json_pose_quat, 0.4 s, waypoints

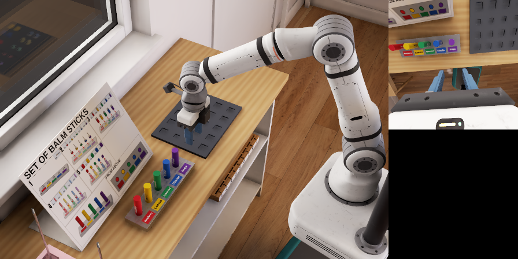R 482 252 998, -1 0 -100, 16 -99 0, 44. Camera -202 1101 2148, 44 -54 -72, -78 -63 0
{"arm": {"position": [0.482, 0.252, 0.998], "rotation": [0.001, -0.997, -0.081, 0.003], "gripper": 0.044}}

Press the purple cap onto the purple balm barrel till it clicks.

{"done": true}
